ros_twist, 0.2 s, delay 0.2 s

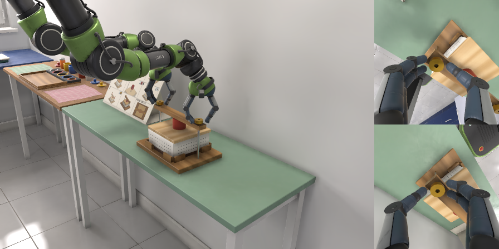R 632 -125 183, -3 2 -100, -81 58 4, 38, tips 0 -28 145, 12 27 146, -12 27 146. L 631 120 182, -2 3 -100, 56 -83 -3, 37, tips 0 28 145, 12 -26 146, -12 -27 146. Base. Camera -99 -971 631, 57 72 -39, 79 -62 1

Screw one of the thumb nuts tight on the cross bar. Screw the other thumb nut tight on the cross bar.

right_twist: {linear: {x: -0.002, y: 0.001, z: 0.000}, angular: {x: 0.00, y: -0.03, z: -0.54}}
right_gripper: {position: 0.009}
right_thumb: {thumb_x: 0.000, thumb_y: -0.010, thumb_z: 0.000}
right_index: {index_x: 0.000, index_y: 0.021, index_z: -0.001}
right_middle: {middle_x: 0.000, middle_y: 0.022, middle_z: -0.003}
left_twist: {linear: {x: -0.003, y: 0.000, z: 0.000}, angular: {x: 0.01, y: 0.02, z: -0.55}}
left_gripper: {position: 0.024}
left_thumb: {thumb_x: 0.000, thumb_y: 0.014, thumb_z: 0.000}
left_index: {index_x: 0.000, index_y: -0.021, index_z: -0.001}
left_middle: {middle_x: 0.000, middle_y: -0.023, middle_z: -0.002}
cmd_vel: {linear: {x: 0.000, y: 0.000}, angular: {z: 0.00}}
